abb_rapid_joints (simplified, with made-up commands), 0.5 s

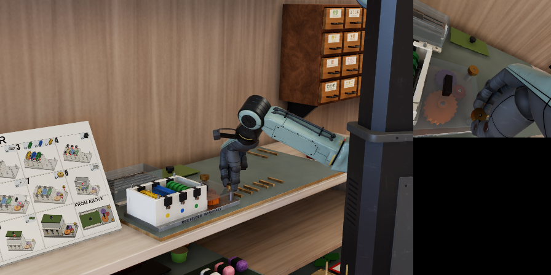R joints -61 -12 124 -31 -90 52, 341 274 76, 1 0 -100, 100 5 1, 18, tips 18 35 148, 31 72 150, 8 73 149, -14 51 68. Torso joints 701. Base. Camera -1117 628 579, 95 -18 -24, -19 -98 1
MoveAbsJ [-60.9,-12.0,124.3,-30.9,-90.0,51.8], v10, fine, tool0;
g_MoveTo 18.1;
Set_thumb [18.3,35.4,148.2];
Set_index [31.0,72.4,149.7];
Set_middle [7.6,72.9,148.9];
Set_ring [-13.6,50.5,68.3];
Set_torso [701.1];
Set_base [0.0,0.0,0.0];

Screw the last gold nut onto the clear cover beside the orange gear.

MoveAbsJ [-65.3,-4.6,117.5,-39.3,-107.0,74.0], v80, fine, tool0;
g_MoveTo 18.0;
Set_thumb [18.8,35.2,148.1];
Set_index [31.1,73.2,149.6];
Set_middle [7.6,73.1,148.6];
Set_ring [-13.7,50.6,68.5];
Set_base [0.1,0.0,0.0];
